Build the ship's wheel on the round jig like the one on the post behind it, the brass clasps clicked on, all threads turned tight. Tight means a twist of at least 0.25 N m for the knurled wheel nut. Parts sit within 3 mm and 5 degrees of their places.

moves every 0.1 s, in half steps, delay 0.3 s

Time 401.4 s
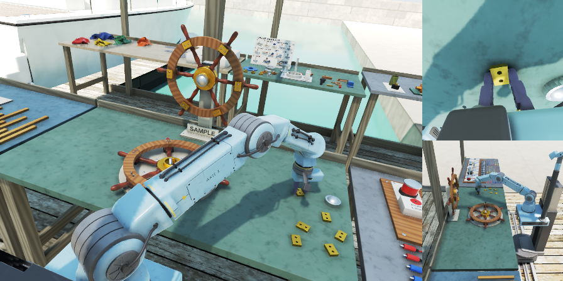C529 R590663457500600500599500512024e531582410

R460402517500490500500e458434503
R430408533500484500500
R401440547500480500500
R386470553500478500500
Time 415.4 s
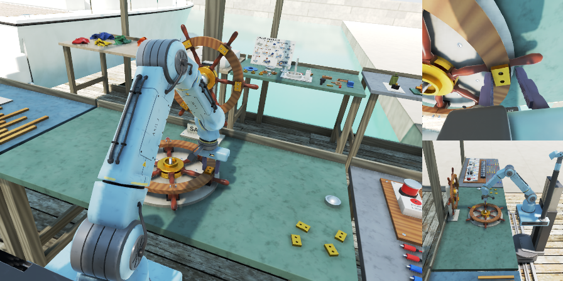C529 R505648464500600499594500467037e475541413

R528508484
R515518492
R502526500
R500538500
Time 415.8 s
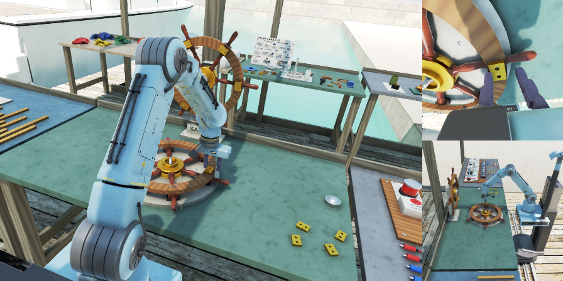C529 R508645463500600500594500466037e476539411

R500546500
hold
hold
R500526502
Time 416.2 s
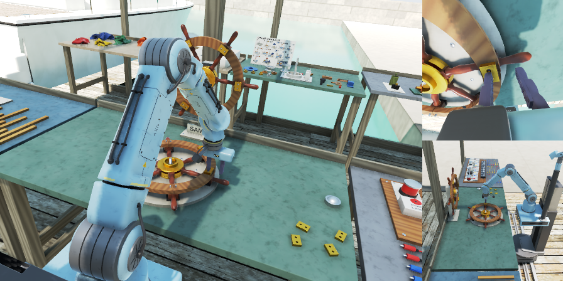C529 R509646461500600501594500466037e477540411

R502506500
R504492498
R515480490
R548476462502494498500
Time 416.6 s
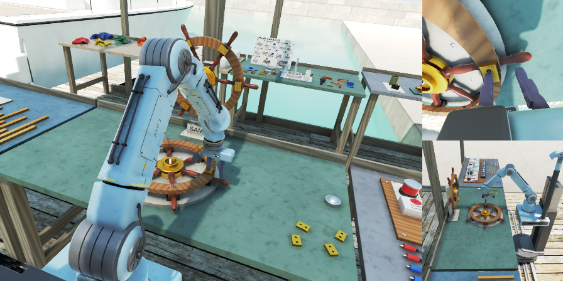C529 R509646461500600501594501466037e478540411

R582486433500490500500
R602492416500488500500
R602498414500486500500
R600500417500484500500
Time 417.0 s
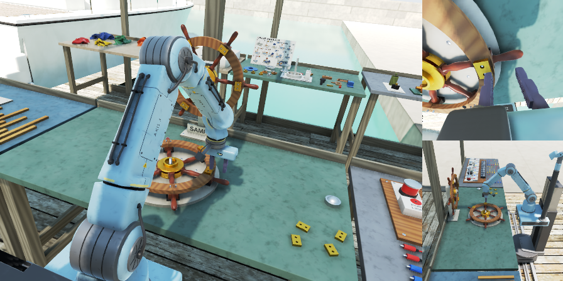C529 R514643458501600500595499468037e479538408

R602500416500484500500
R602500416500484500500
R602500416500482500500
R602500416500482500500e558512464
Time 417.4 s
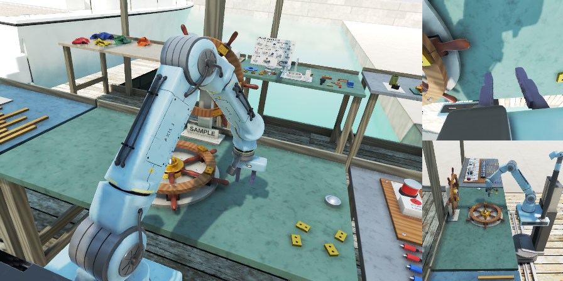C529 R536642440500600500597500478037e493536399

R604502414500484498500e558516462
R600502417500484498500e559520458
R602502416500484500500e563524456
R602510416500484500500
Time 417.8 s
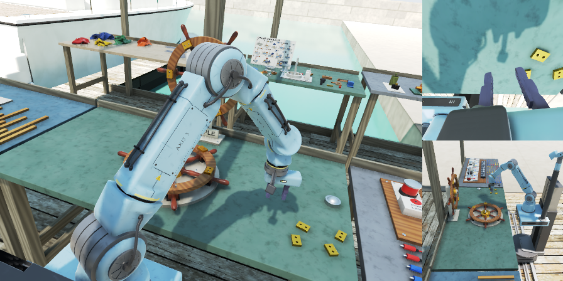C529 R556642424500600500599500489037e507538390

R595522421500486500500
R580546433500488500500
R558564450500490500500
R535564473
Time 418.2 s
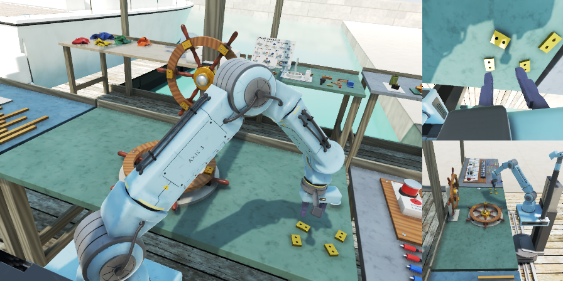C529 R582643404500600500600500503037e521543381

R515546490500498498500
R502526498
R498512500
hold
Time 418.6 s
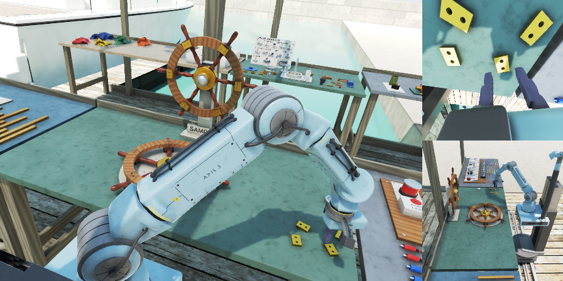C529 R595655393499600500599501510037e534554376

hold
R500500500
hold
R500502500
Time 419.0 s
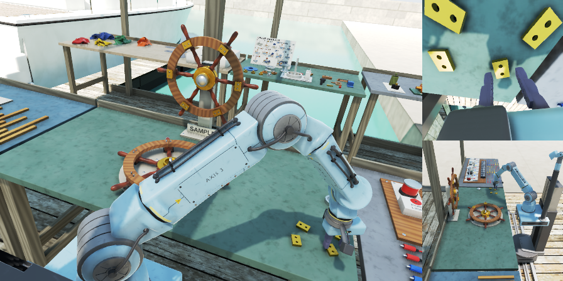C529 R596658392500600500599500510037e535555376

R502512500
R502522500502498500500
R502520500
R502512500
hold
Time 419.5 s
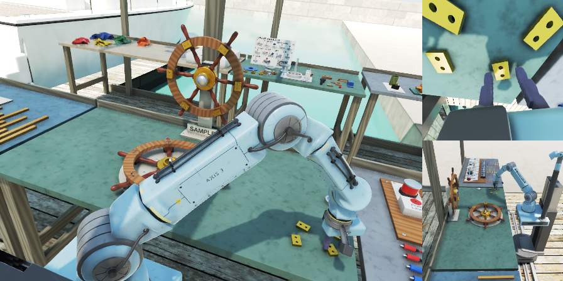C529 R596660393500600500599500511037e535556376

hold
R500500500500500500463
hold
hold
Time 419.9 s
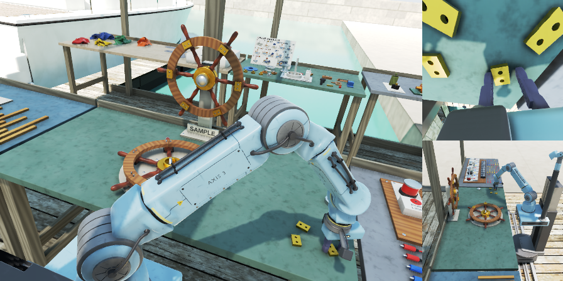C529 R596662392500600501599500511037e537558376

hold
hold
hold
hold
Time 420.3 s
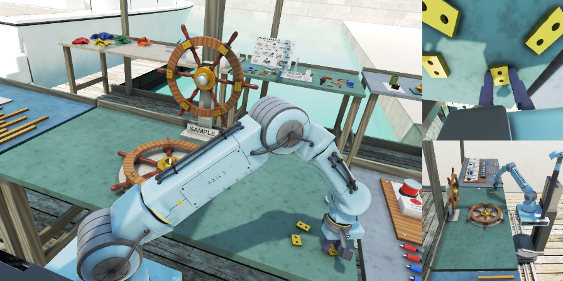C529 R596662393500600501599500511025e537558376

hold
R498480500
R494454501
R477418509500496500500
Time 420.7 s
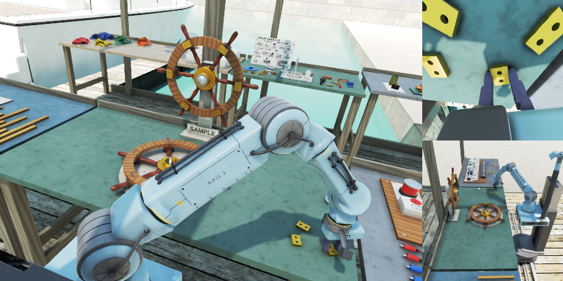C529 R596662393500600501599500511024e537558376

R454398518500492500500
R419410530500490500500
R392444540500490500500
R379474548498488502500
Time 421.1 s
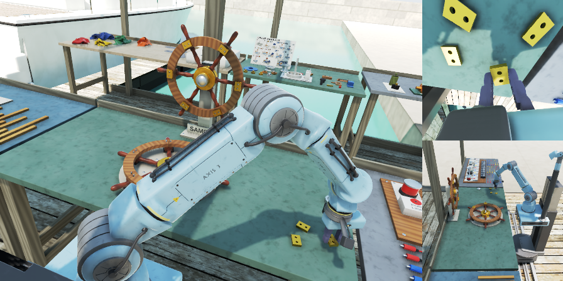C529 R593650394500600501599500513024e532552375

R369490549498486502500
R369498547500486500500
R371500547500486500500
R371500549500486500500
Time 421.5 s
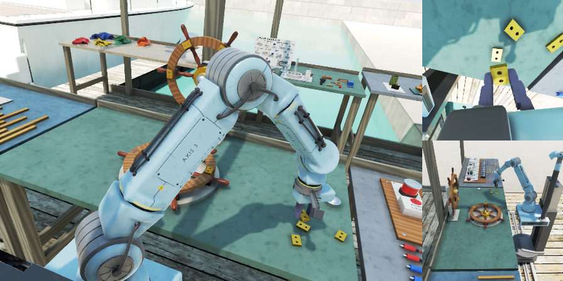C529 R569639402500600500598500522024e515536376

R369500551500484502500
R371498549500484502500
R369500549500484500500
R369500549500484500500
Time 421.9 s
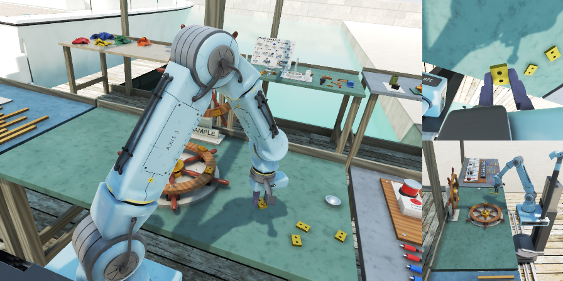C529 R540639412501600501595499532024e499528378

R373500546500486500500
R371500547500486502500
R369500549500484502500
R371500549500484500500e441498524
